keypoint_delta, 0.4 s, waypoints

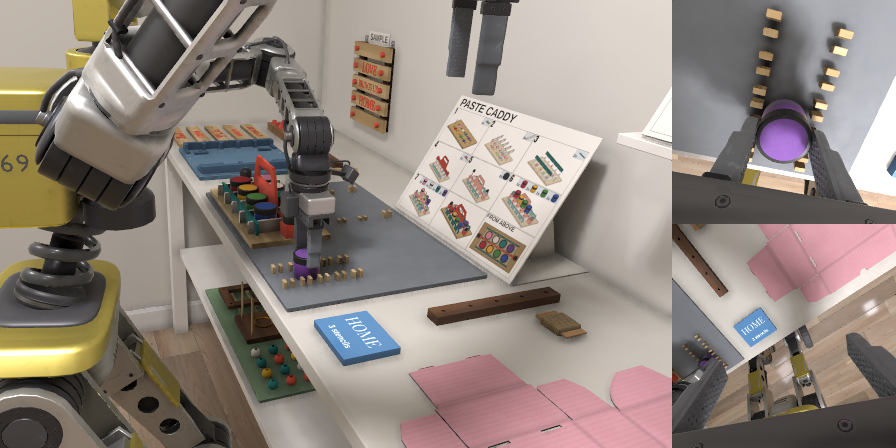R 146 80 647, 0 100 0, 4 0 -100, 110. L -26 435 943, 0 100 0, 41 0 -91, 47. Base. Camera 487, 2 37 93, 100 -6 0

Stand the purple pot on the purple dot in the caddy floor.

R500500500 L497461517499499504502499496 B500500500
